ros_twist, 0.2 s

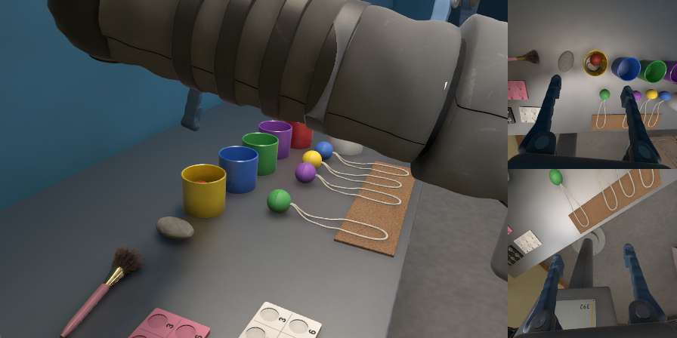R 327 -94 319, 0 0 -100, 9 -100 0, 124. L 595 161 226, 17 -2 -99, 36 -93 8, 124. Camera -23 575 455, 70 -58 -42, -62 -78 5

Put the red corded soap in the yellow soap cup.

finished: true
